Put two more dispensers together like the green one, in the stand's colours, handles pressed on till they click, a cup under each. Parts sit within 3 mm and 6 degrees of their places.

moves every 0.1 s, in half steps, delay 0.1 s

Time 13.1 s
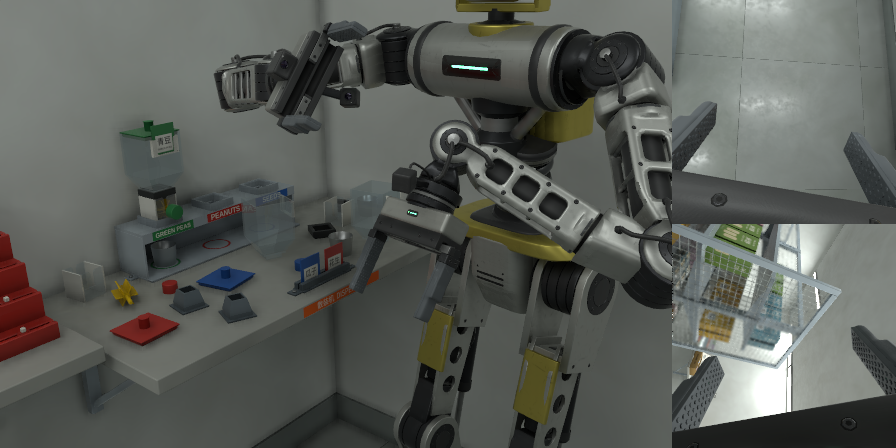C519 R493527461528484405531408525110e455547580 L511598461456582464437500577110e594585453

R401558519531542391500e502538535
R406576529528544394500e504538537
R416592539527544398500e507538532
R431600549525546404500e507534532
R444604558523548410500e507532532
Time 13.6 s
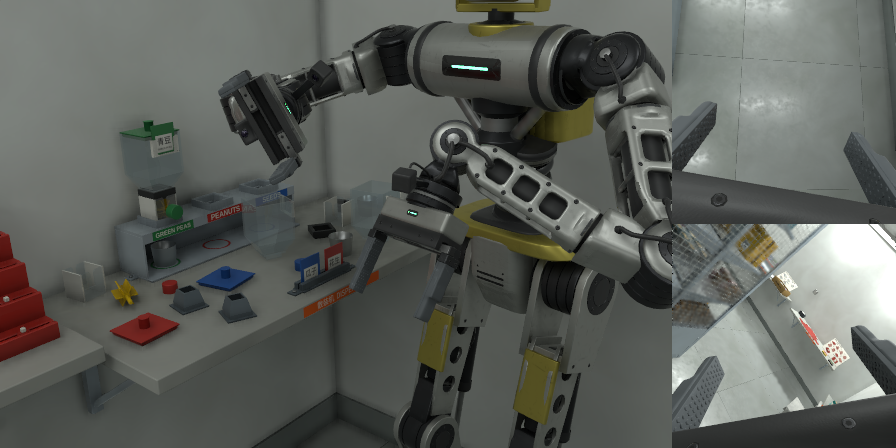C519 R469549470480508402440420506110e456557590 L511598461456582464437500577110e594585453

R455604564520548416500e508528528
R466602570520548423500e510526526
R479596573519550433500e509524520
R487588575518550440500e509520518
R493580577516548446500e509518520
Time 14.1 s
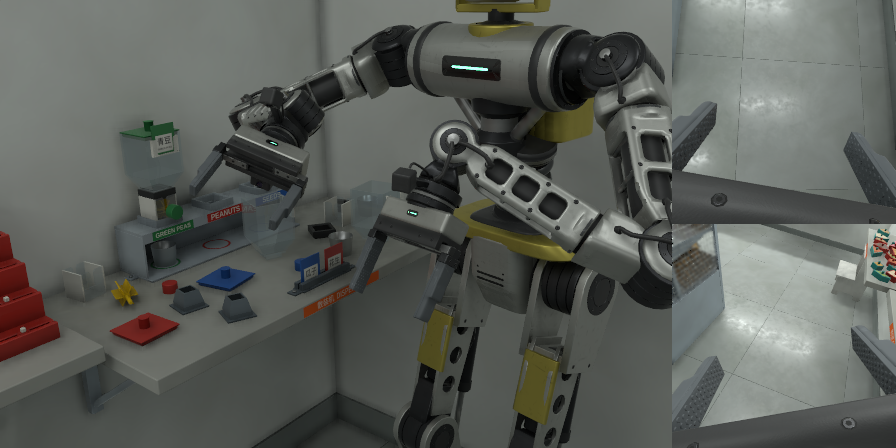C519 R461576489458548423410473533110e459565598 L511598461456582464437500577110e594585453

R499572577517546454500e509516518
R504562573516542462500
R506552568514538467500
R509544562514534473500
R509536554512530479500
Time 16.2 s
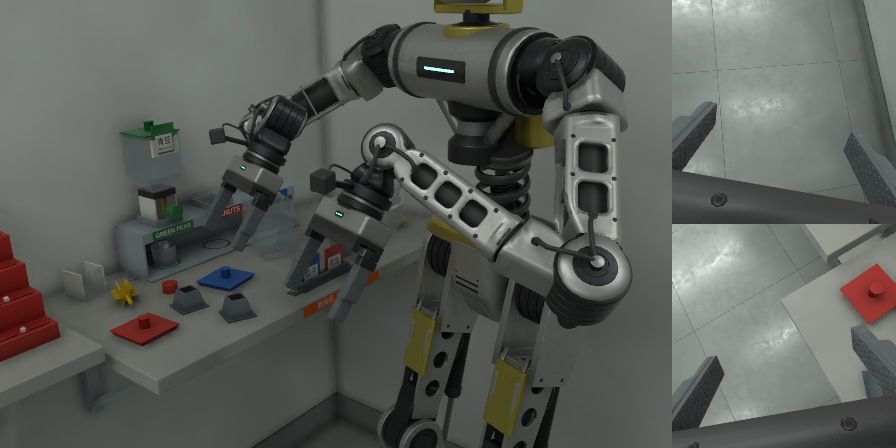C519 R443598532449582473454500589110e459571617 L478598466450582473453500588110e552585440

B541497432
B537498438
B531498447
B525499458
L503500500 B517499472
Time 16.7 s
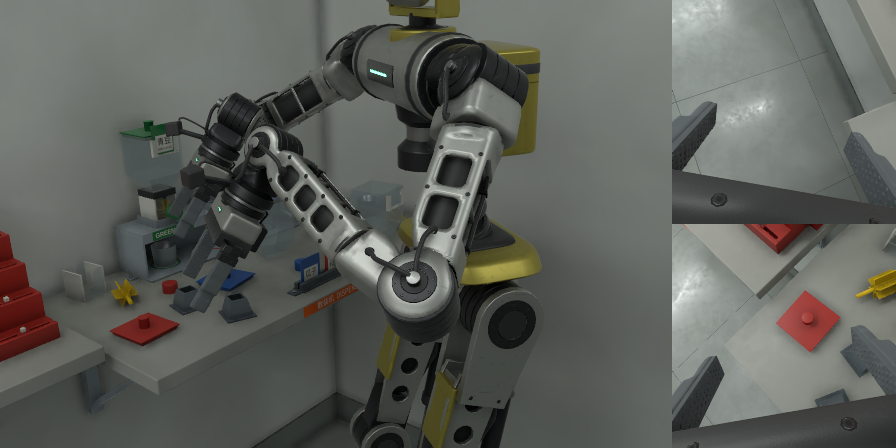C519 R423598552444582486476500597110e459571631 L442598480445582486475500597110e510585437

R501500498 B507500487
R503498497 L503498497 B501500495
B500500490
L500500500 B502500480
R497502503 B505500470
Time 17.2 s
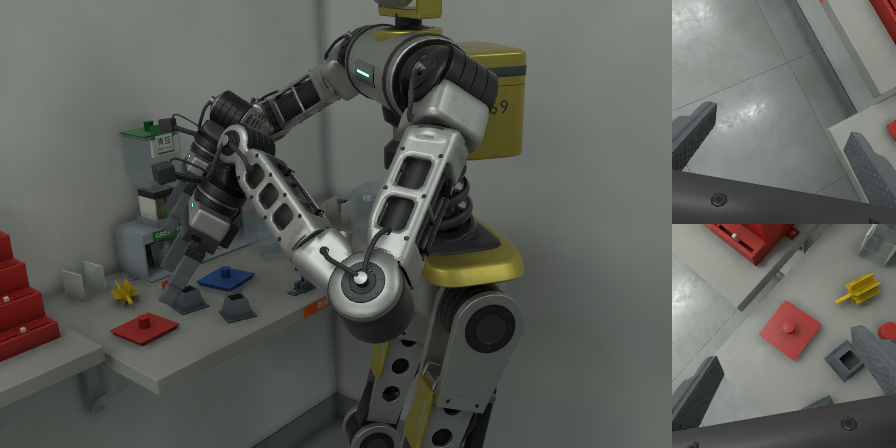C519 R421598558443582490482500598110e461571634 L435598484444582489481500598110e503585438

B506500461
L499500502 B507500452
B508500445
B509499439
B509499434
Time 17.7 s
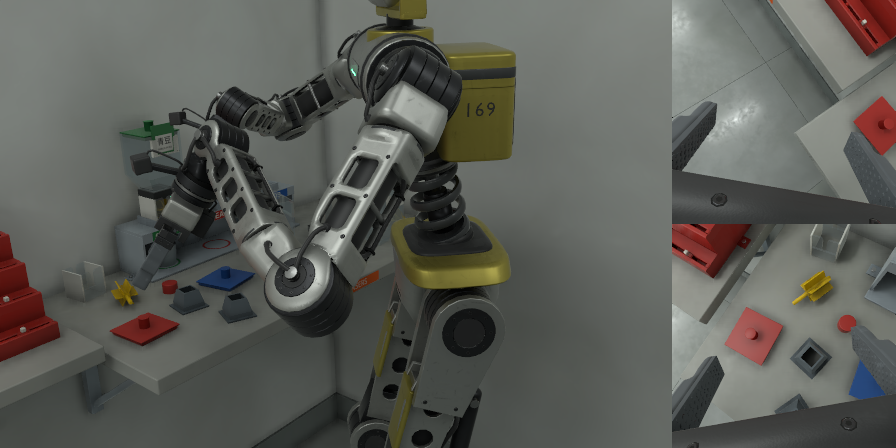C519 R422598578442582500499500600110e476571646 L423598503443582499498500600110e479585446

R502500501 B510499429
R502500501 L502500501502502501500 B511500425
B511500422
L500500500500500500500 B511499421
B511499421
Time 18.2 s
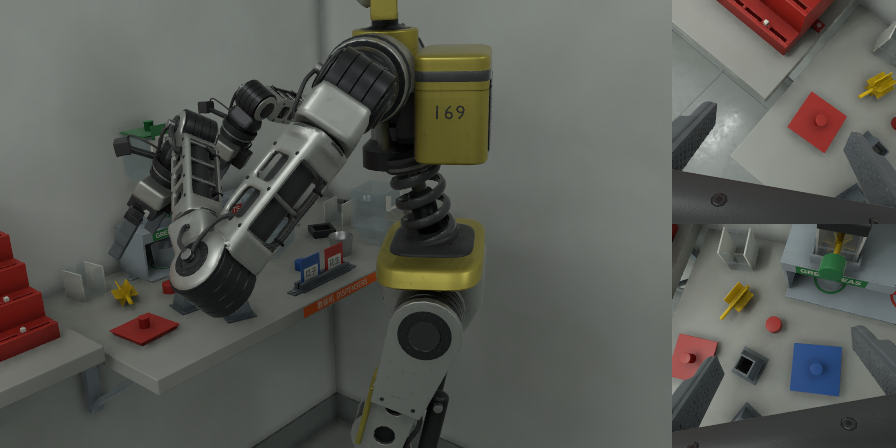C519 R431598608445582516527500596110e503571659 L411598536445582516527500596110e449585466

B511499422
B510499424
B510499427
B510499431
B509500436
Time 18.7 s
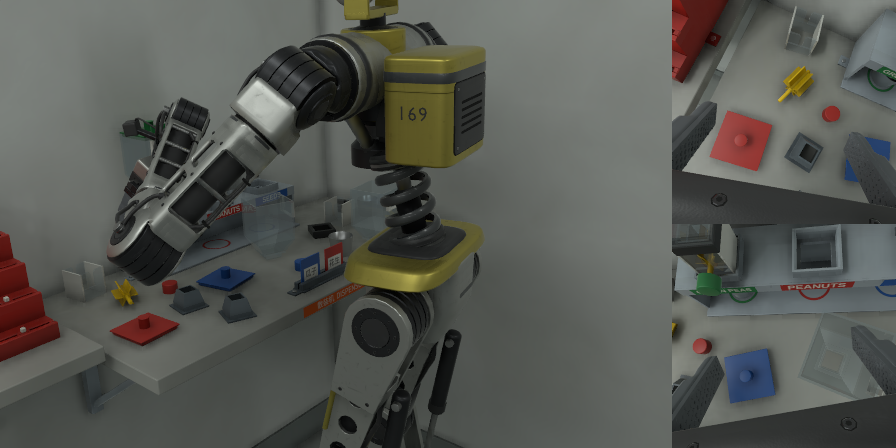C519 R449598635452582531554500584110e532571663 L408598572452582531554500584110e425585494

B508500442
B507500449
B506499457
L498500499 B505499465
B503500474
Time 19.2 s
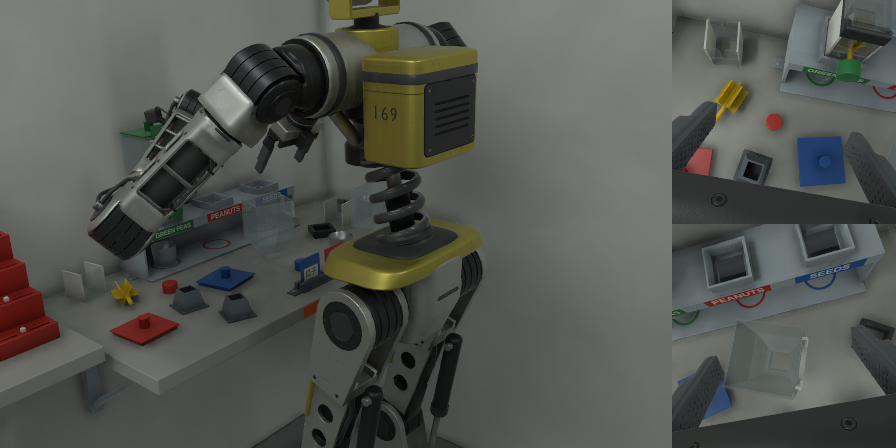C519 R465598650459582540570500572110e551571661 L413598597459582540570500572110e414585515

R498500499 B502500483
R497498497 L500500497 B501500492
hold
hold
hold
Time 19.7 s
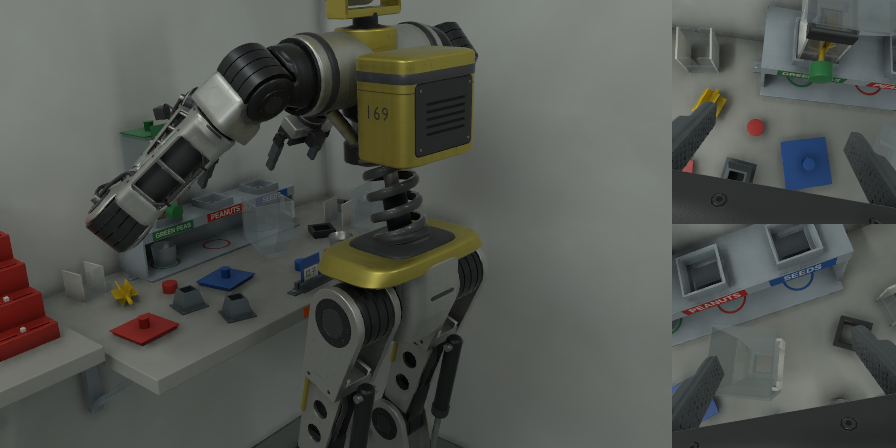C519 R469598653461582542573500568110e554571660 L415598601461582542573500569110e413585518

hold
L503514490494502495460
L505530475486502486500
L509550458475504477500
L516568443467506470500
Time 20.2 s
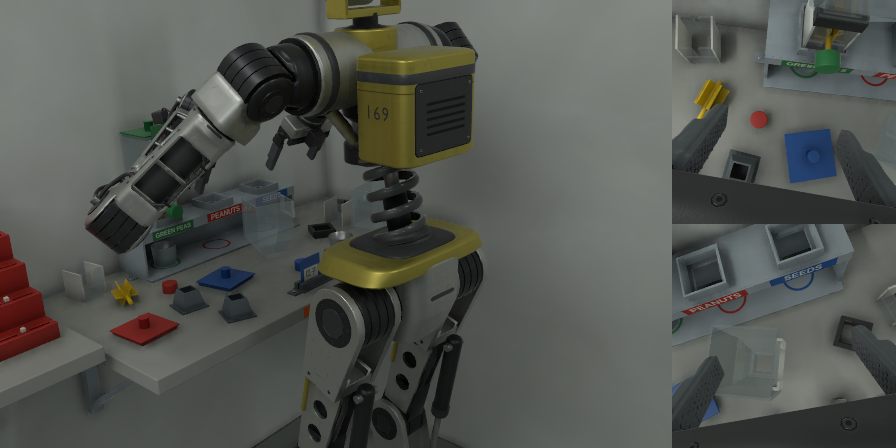C519 R469598653461582542573500568110e554571660 L415603598467587536574500568070e413585515

L519582430458506466500
L519588427455506463500
L513584441465504471500
L510576459477504481500
L507560479488502490500
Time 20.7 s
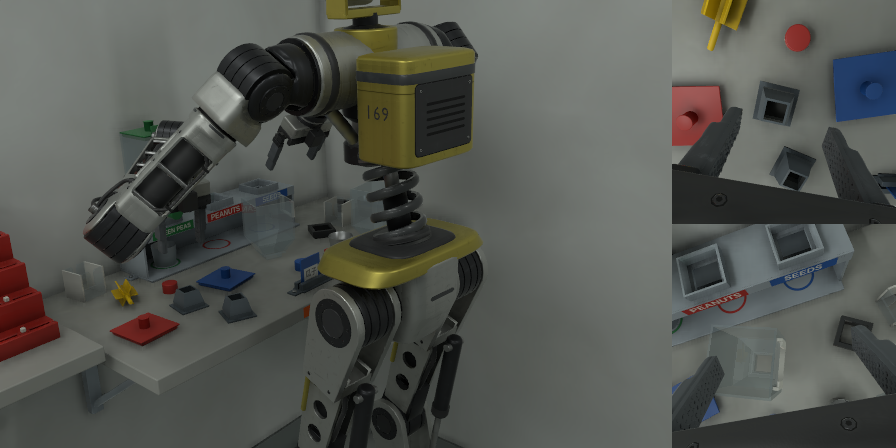C519 R469598653461582542573500568110e554571660 L420625581497600504577500564070e415587508

L502540494495500496500
L501520498
L500506500
hold
hold
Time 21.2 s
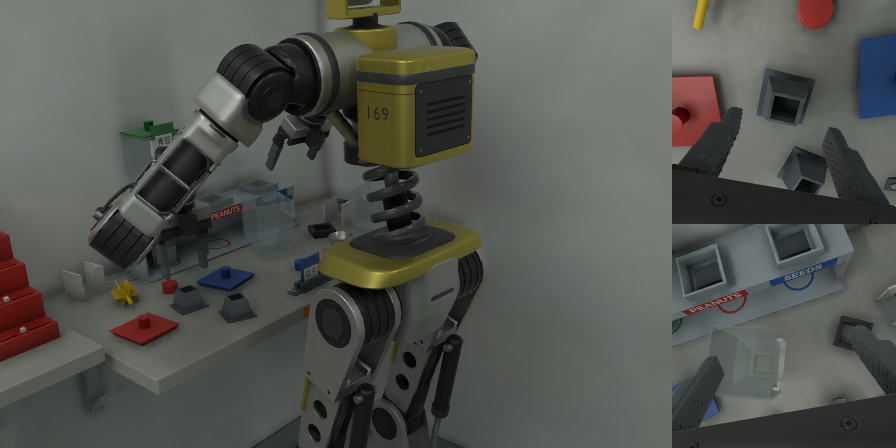C519 R469598653461582542573500568110e554571660 L420633579500600500578500563070e416588507

L499518502
L499538502
L500556500
L500566500
L500558500
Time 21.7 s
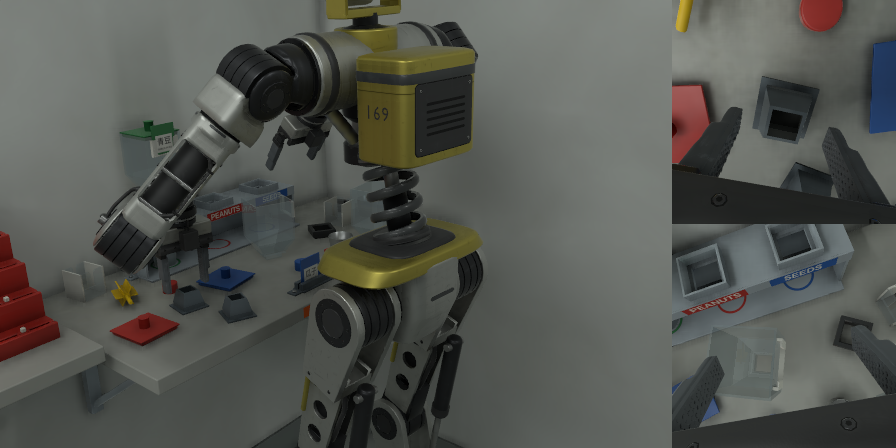C519 R469598653461582542573500568110e554571660 L420644579500600500578500563070e419590507

L500538500
L500518500
hold
hold
L500500500500500500471
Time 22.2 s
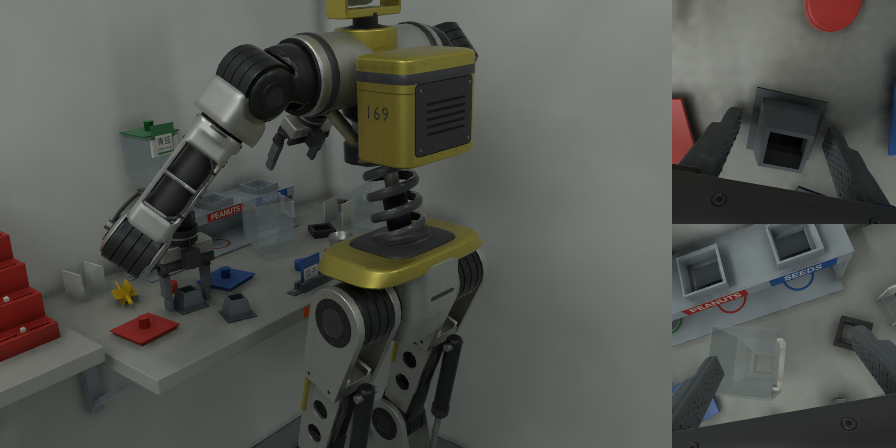C519 R469598653461582542573500568110e554571660 L420650579500600500578500563070e421591507

hold
hold
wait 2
L502500501500500500495
hold
L500500500
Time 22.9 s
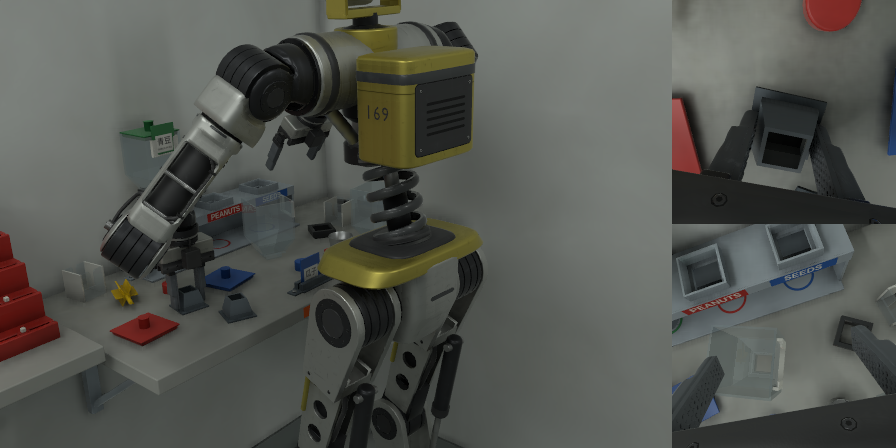C519 R469598653461582542573500568110e554571660 L420650579500600500578500563044e421591507

hold
R498500499499500502460 L500498500
R492498488489498504460 L500484500
R483494470477496509460 L500466500504500498500
R468490450459494515460 L503442505515498489500
R458484432445490522460 L510422513526494478500
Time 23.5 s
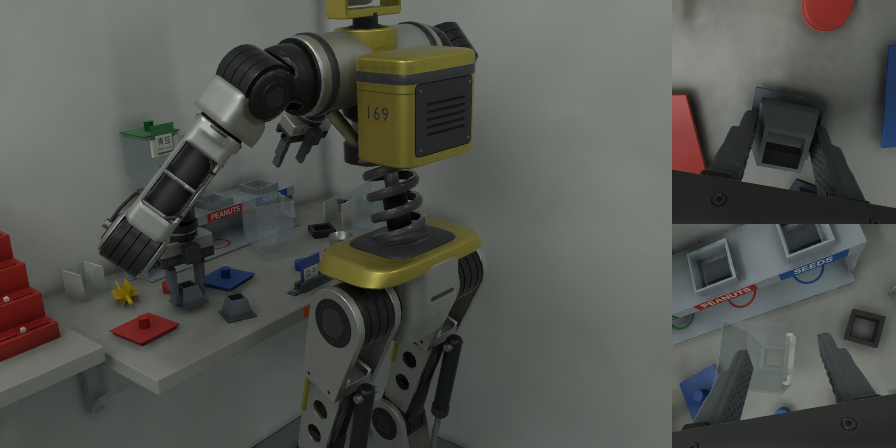C519 R466597648456584530571513569040e554572660 L420644579502600503577497563044e419589505

R448478418436484527482 L516416521542492465500
R444474410430480531500 L522416526557490453500
R443470406429478535500 L521414528562490447500
R443466406431478539500 L520412529563490446500
R444464410433476541500 L518410528561490444500
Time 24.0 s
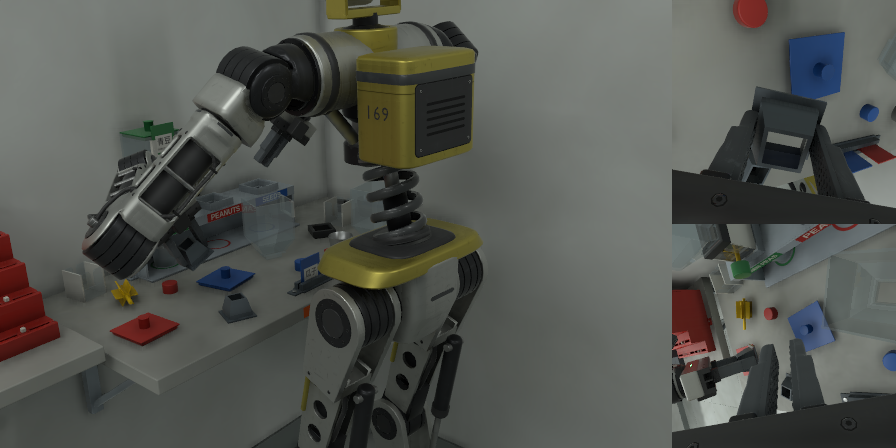C519 R452590625433568470548570552012e554582653 L425621586536580548560441554044e422585488

R446462414437474542500 L515408526560492443500
R448468421447478539500 L515404523560494443500
R453476428459484531500 L512406520559494445500
R465488445478492518500 L510412516555496446500
R478498464492496506500 L508422512548498451500
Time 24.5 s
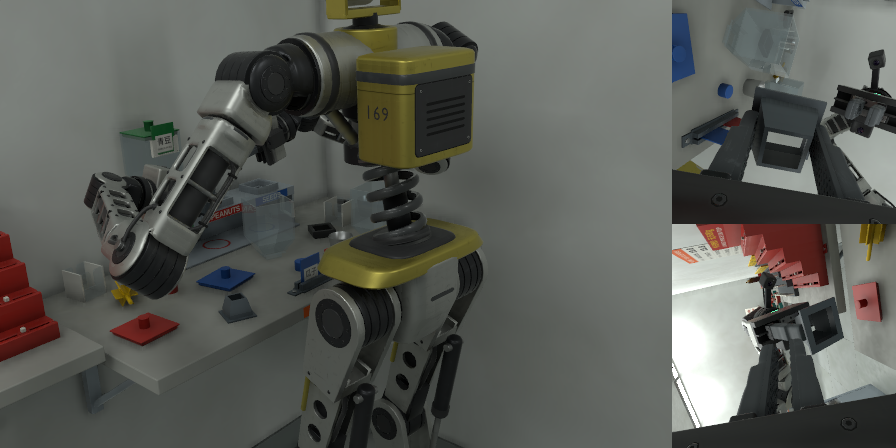C519 R438582603428519433512598515012e545595639 L429595592558517579514402510044e436594487

R491502482 L506444508535500464500
R497502495 L505464507523500478500
L502482504512500489500
hold
L500500500
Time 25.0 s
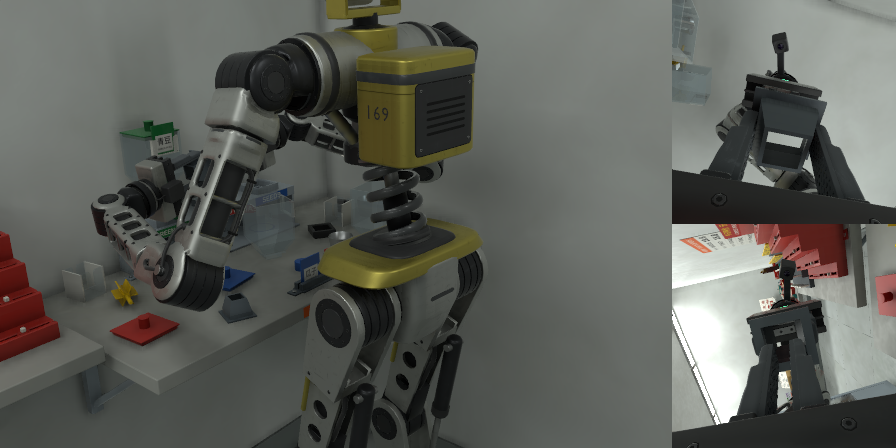C519 R435582600428518432511598514012e543595638 L431584593558482579490402486044e442600492

R502500501
hold
hold
R492502491
R485504480
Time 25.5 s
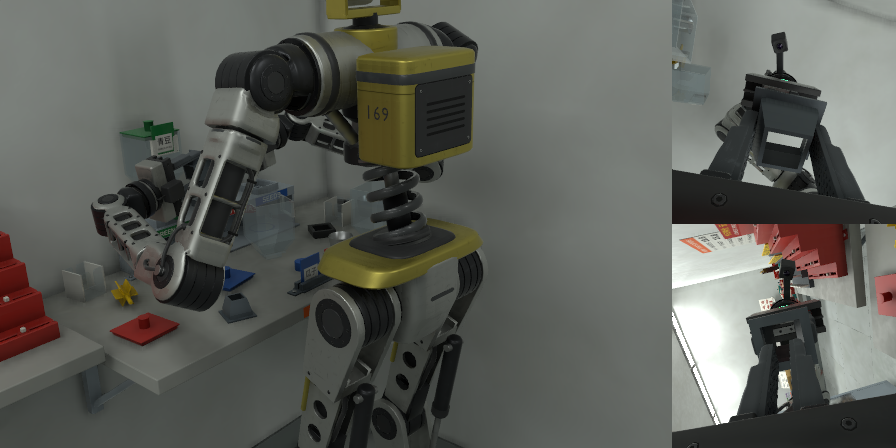C519 R435582599428518432511598514012e543596638 L431584593558483579490402486044e442600492

R481504476
R481504476500498500500
R484504479
R487504484
R495502491
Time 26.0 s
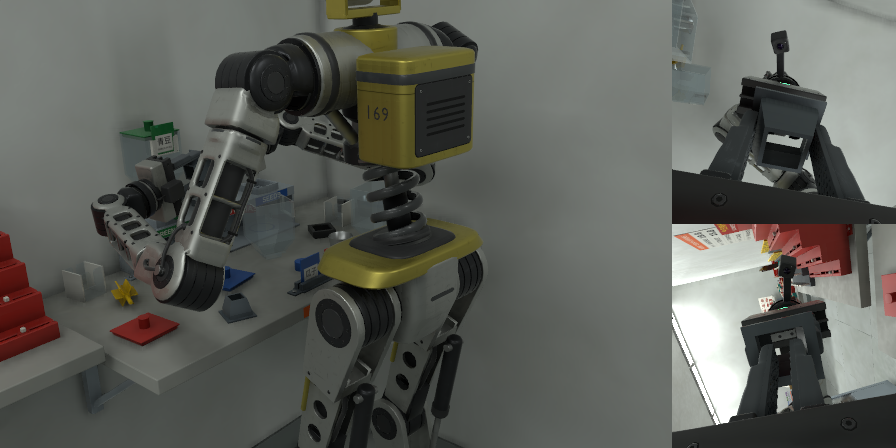C519 R430584593429518432511598514012e538597636 L431584593558483579490401486044e442600492

R500500497500500500510
hold
hold
hold
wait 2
L500500500500500500520
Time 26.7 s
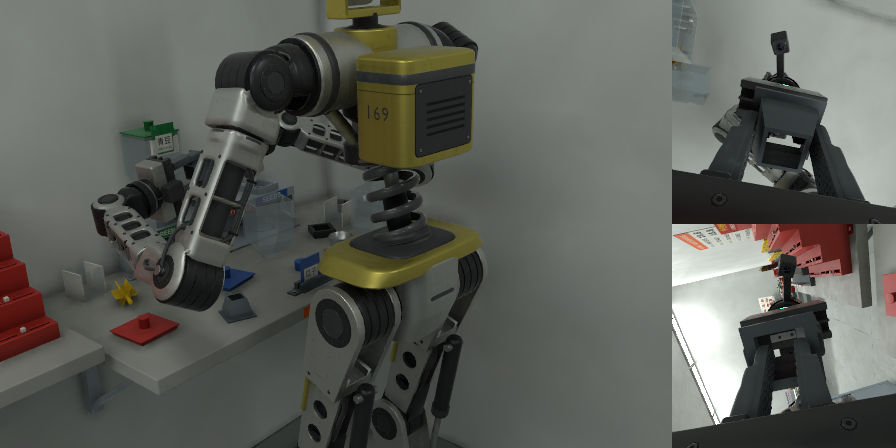C519 R430584593429518432511598514019e538597636 L431584593558483579490401486044e442600492

hold
hold
hold
L495500493
L485504480
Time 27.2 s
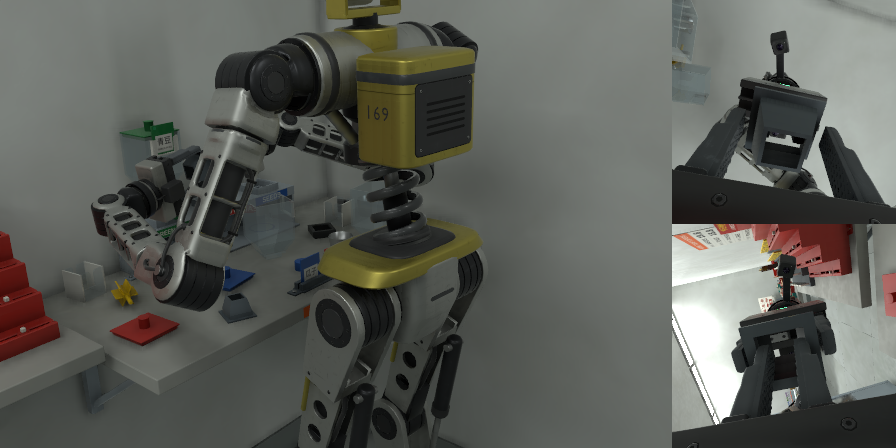C519 R430584593429518432511598514019e538597636 L431584593558483579490401486064e442599492

L478500461
L473486439
R503498505 L481462425
R510498519502502501500 L497434422
R511504540511502493500 L509420427
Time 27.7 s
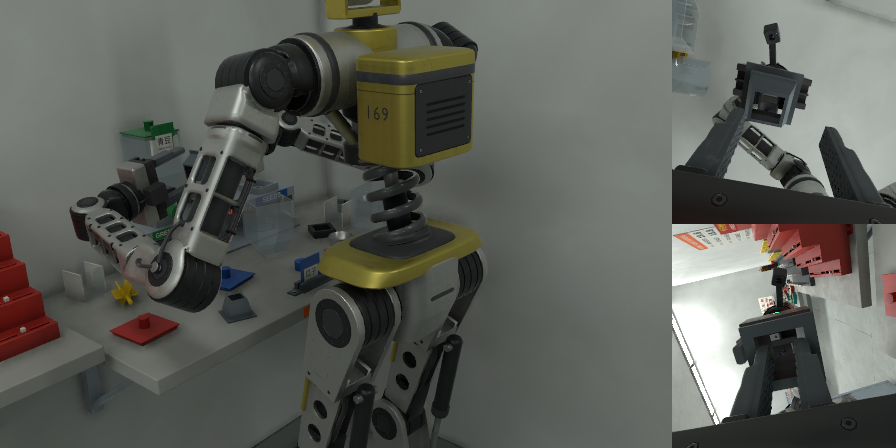C519 R431583594429518432511598514019e539596636 L425578578558483580490401486064e443594480

R503518565524502481500 L512424432
R490530585535502470500 L509440445
R482538597545500462500 L505458463
R477540606551502457500 L502476478
R478540609553502458500 L501490493
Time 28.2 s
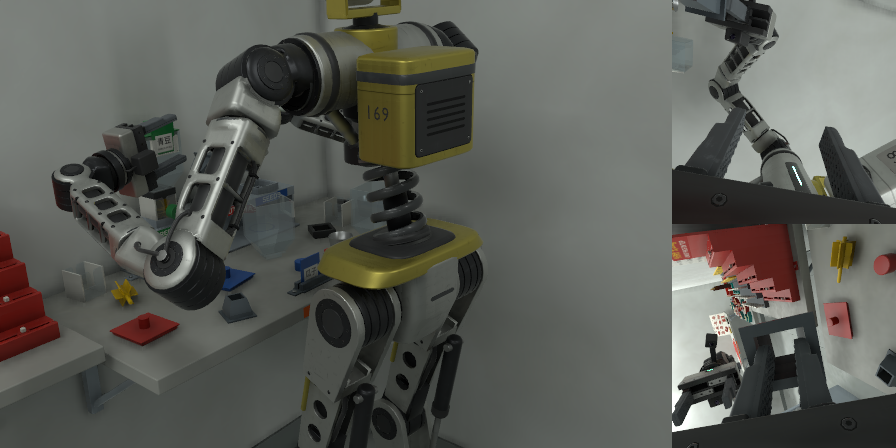C519 R429591615437554444534584543019e530581651 L428562563558483580490401487064e446588471

R479540610553502458500
R481538611553504458500
R481534611553504458500 L500500500
R481532611554504459500
R483534603551504464500
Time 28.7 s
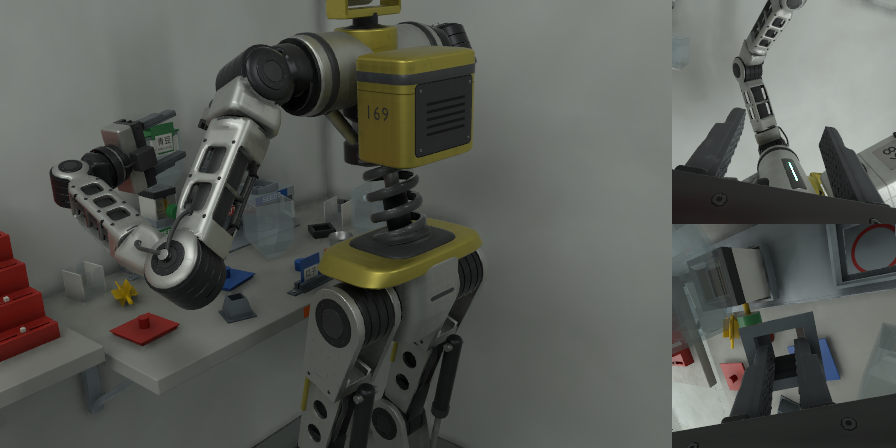C519 R423601646467593484561534572019e510561653 L428561563558483580490401486064e446588471

R487540585541502469500
R491542558528500479500
R494538526516500490500
R498528506
R500514500
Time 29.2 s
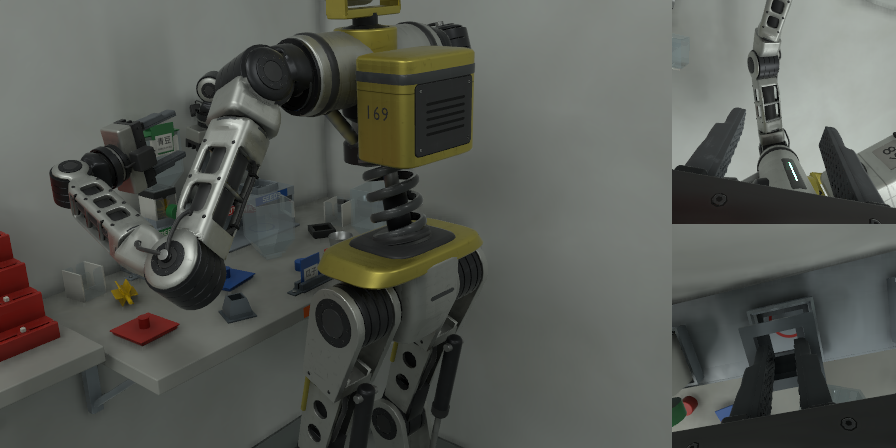C519 R421611663487599511565500576019e500556647 L428561563558483580490401486064e447588471

hold
hold
hold
hold
R498512499
R498526499
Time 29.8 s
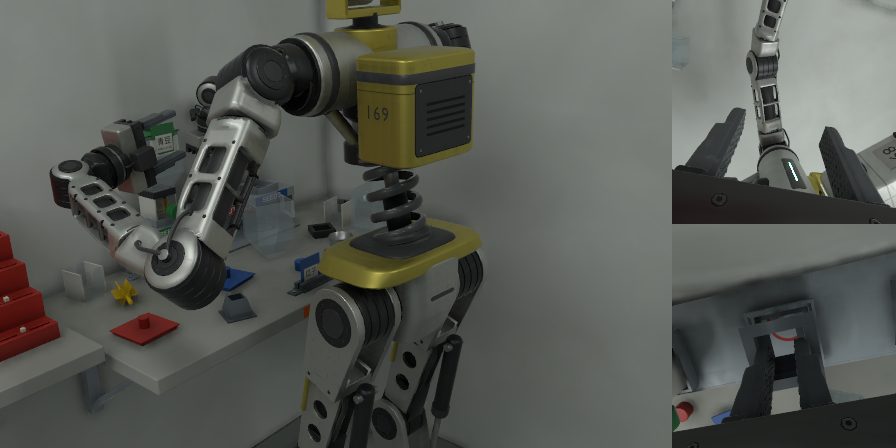C519 R421612663487598512565500576019e500557647 L428561563558483579490401486064e446588471

R498538499
R500540500
R501534498
R500526500
R500522500
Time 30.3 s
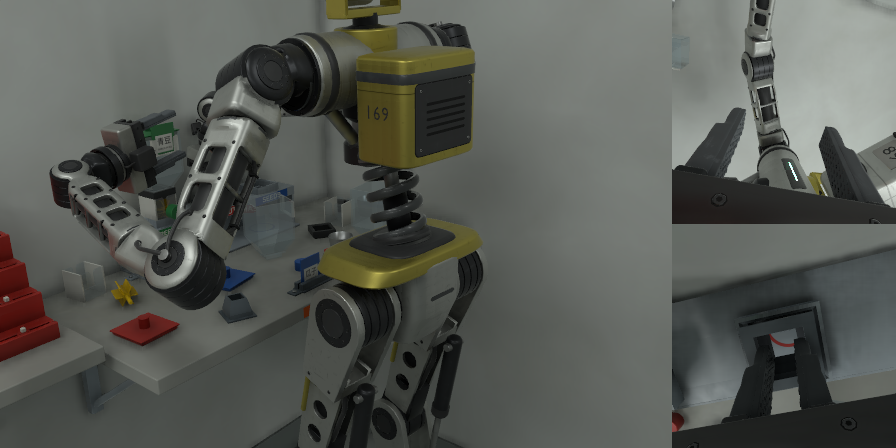C519 R421621663487598511565500576019e499561644 L428561563558483580490401486064e446588471

R500520500
R498518499
R498514499
hold
hold
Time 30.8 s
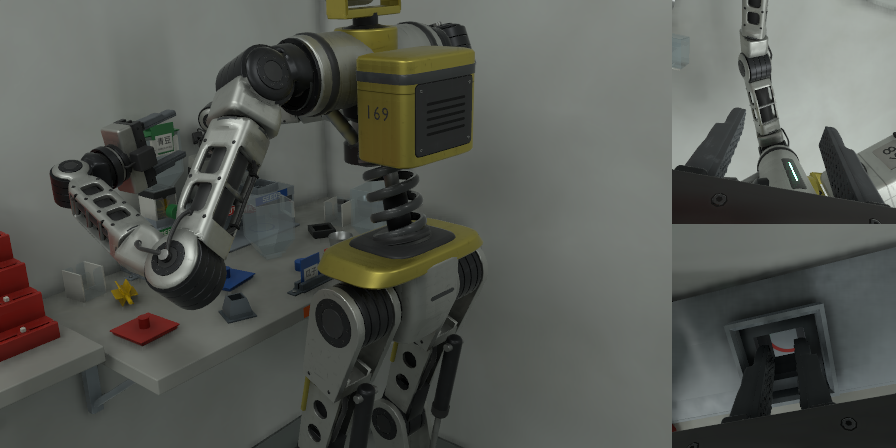C519 R421626663487598512565500576019e498562643 L428561563558483579490401486064e446588471

R498502499499500502491
R498502499499500502491
hold
R502500501
R502498501
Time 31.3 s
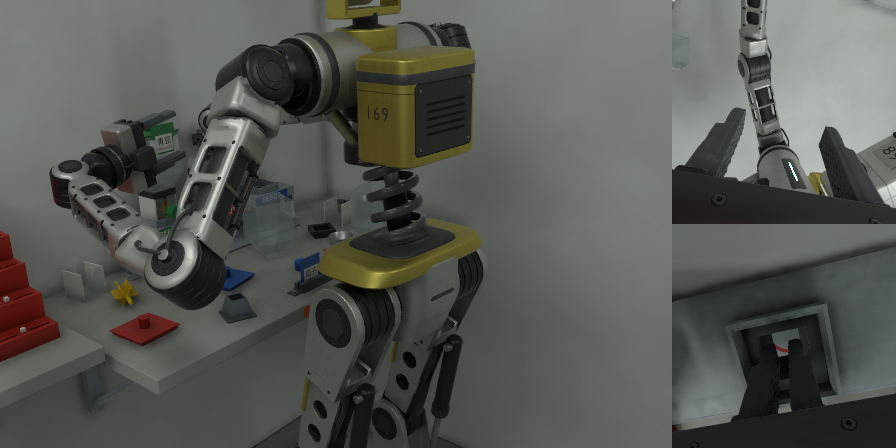C519 R421626662486598511565501576010e498563643 L428561563558483580490401486064e446588471

R500486500e501488508
R501472498500500500503
R508454496502500501503
R519444490503502503500
R535452480508504506500
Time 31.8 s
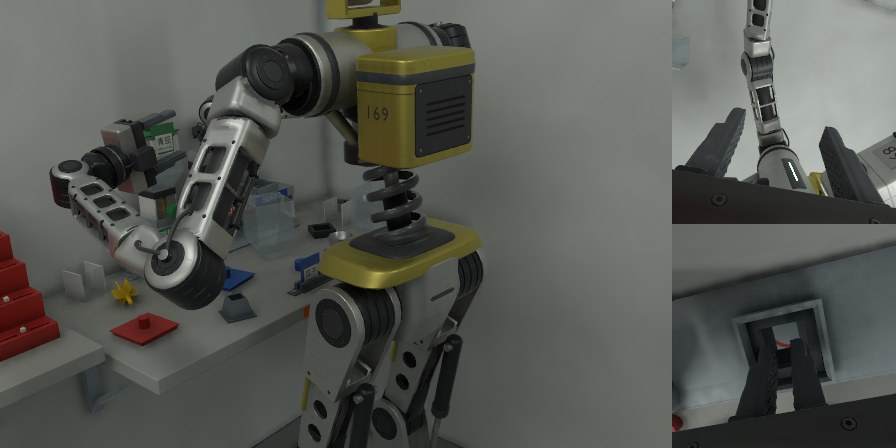C519 R422618662485598512566500576013e503560648 L428561563558483579490401486064e446588471

R551466467510504510500
R559476463511504512500
R559478463510504510500
R550482468508504509517
R535486477508502506500e534500515
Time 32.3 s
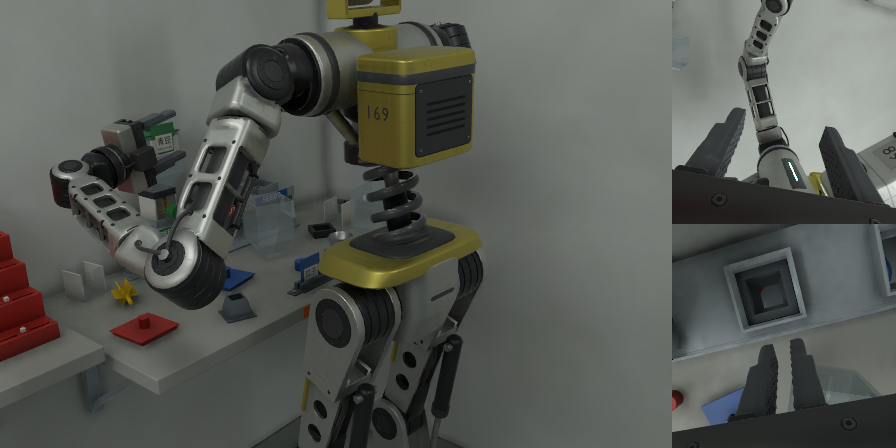C519 R436610653477595522568500573014e520564658 L428561563558483579490401486064e446588471

R520492485
R508498494500500500500
hold
R500500500
R500500500500500500500
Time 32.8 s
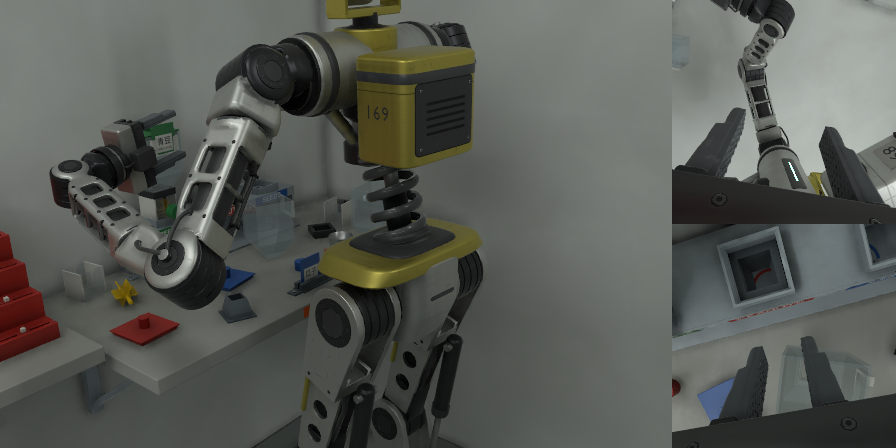C519 R440608650474594524569500573030e523563659 L428561563558483579490401486064e446588471

hold
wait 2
L505504504499502502500
L511510509496506502500
L520518517493510502500e490504510
L529526521489512504500e487508515
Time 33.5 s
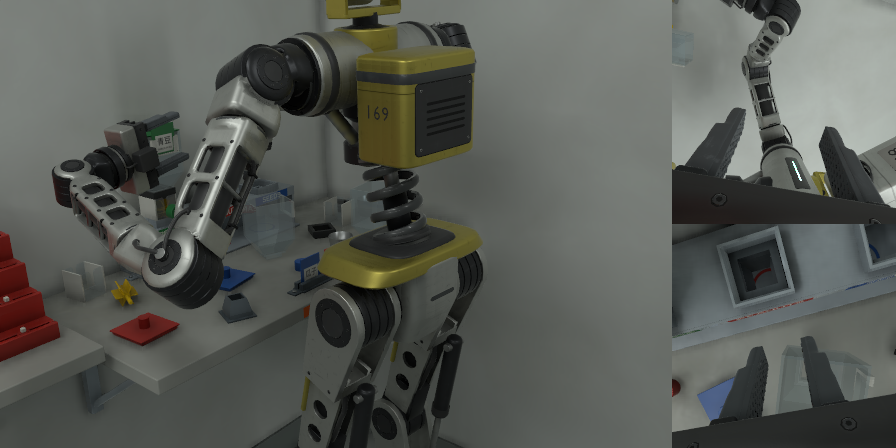C519 R440608650474594524569500573030e523563659 L430563565562486577490401490064e445588472

L536532525485516506500e483508517
L544538528481520510500e477506522
L550546531479522513500e474506525
L555554530476524514500e470506527
L559558526472524518500e469506529
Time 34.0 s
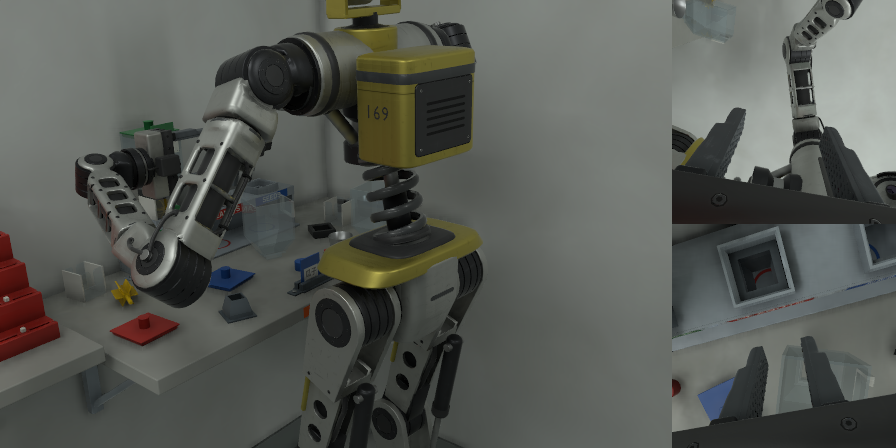C519 R440608650474594524569500573030e523563659 L443575573576506565500400509064e439591479

L560562521471526523500e466502532
L558568517470526527500e464500535
L554572510469524531500e464498535
L547574503469522534500
L538574498469522537500
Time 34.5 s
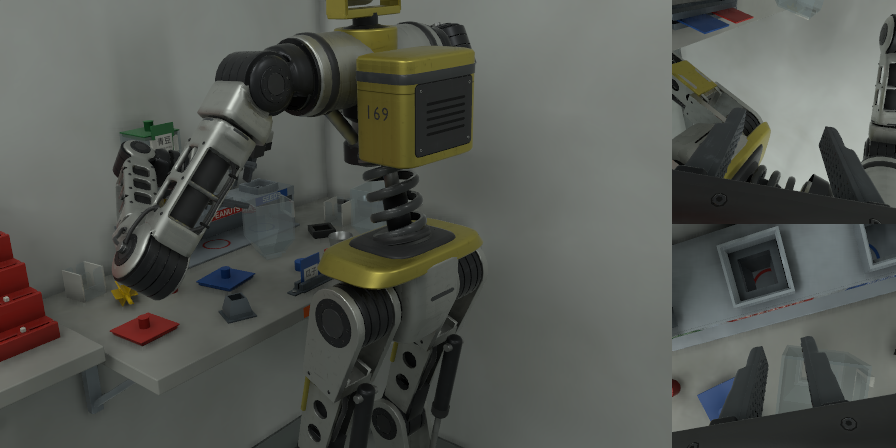C519 R440608650474594524569500573030e523563659 L459594577582543539530411534064e429591488

L528574492471520541500e459488537
L516572487473516545500e459484534
L503568484475512546500e463482532
L491564482479512547500e466482532
L483558483482510547500e467480530
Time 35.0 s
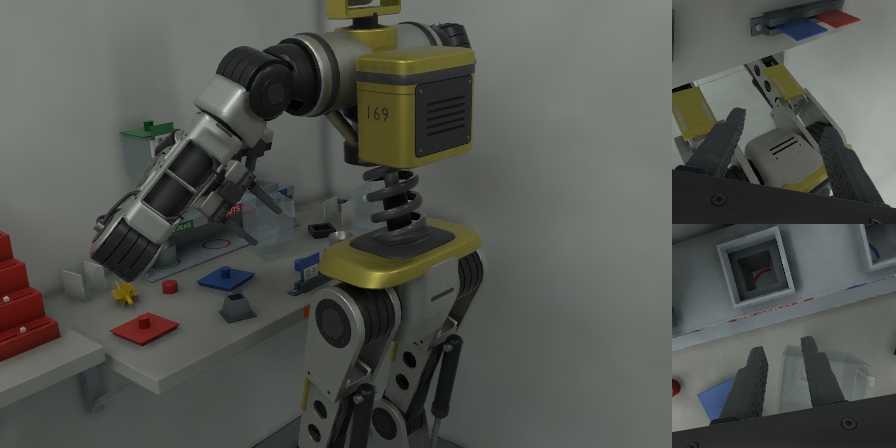C519 R440608650474594524569500573030e523563659 L462614574559580512568443545064e419587497

L476550482486506545500e470480527
L469542485488506542500e472480524
L466534488491504539500e475480521
L465526489495502537500e478480518
L468520489498502534500e480480515
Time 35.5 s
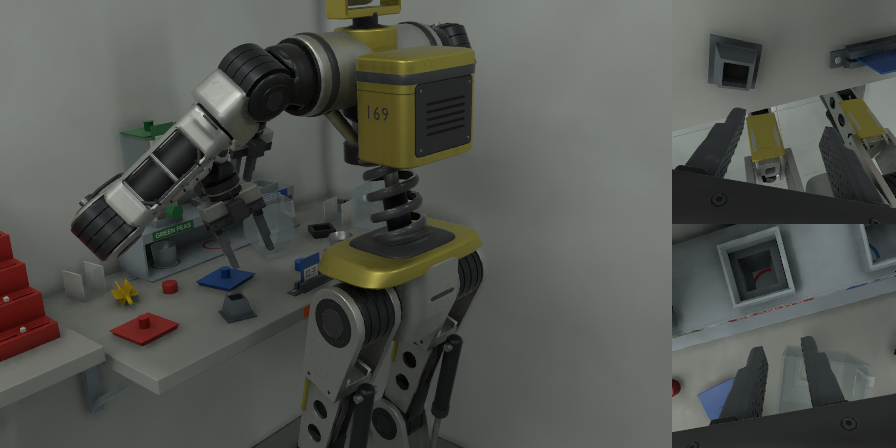C519 R440608650474594524569500573030e523563659 L453625570523597501586479546064e411581504

L469516493497502529500e481482513
L472512493498502524500e488486511
L477508494500500518500e492490506
R500500500 L484504497501500514500e493492505
L490502500501500508500e496494505
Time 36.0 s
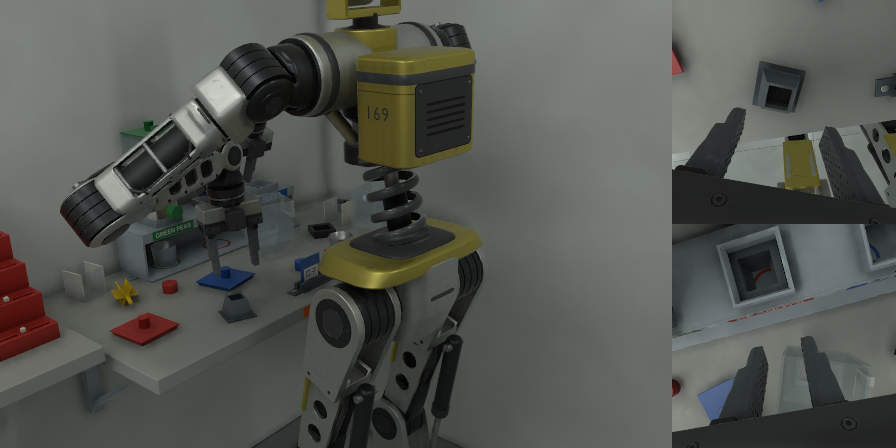C519 R440608650474594524569500573030e523563659 L446628568502600500589499545064e408578506

hold
L498500499
hold
hold
L500502500500500500505
